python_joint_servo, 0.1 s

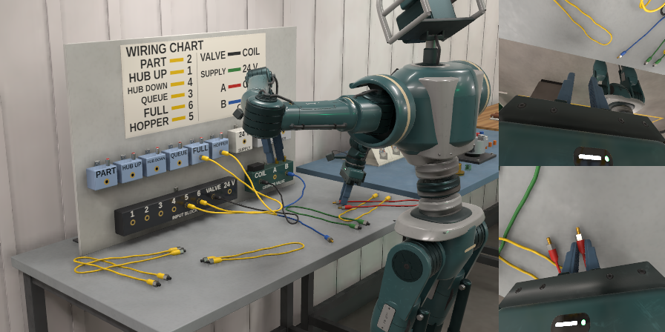R joints 75 50 -111 108 -117 49 -161, 418 -181 14, 17 20 -96, 76 -65 0, 13. L joints 103 76 -91 125 -69 107 -128, 296 309 279, -27 0 -96, 0 -100 0, 28. Torso joints 493. Base. Camera -848 1623 723, 66 -70 -26, -73 -68 -1
right.servo_j([1.308, 0.876, -1.929, 1.890, -2.035, 0.853, -2.812])
right.gripper.move(0.013)
left.servo_j([1.795, 1.318, -1.596, 2.177, -1.198, 1.864, -2.226])
left.gripper.move(0.028)
torso.move(0.493)
base.move(0.000, 0.000, 0.000)

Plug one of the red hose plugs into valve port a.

right.servo_j([1.361, 0.917, -1.908, 1.937, -1.983, 0.902, -2.824])
right.gripper.move(0.000)
left.servo_j([1.796, 1.319, -1.596, 2.179, -1.198, 1.864, -2.226])
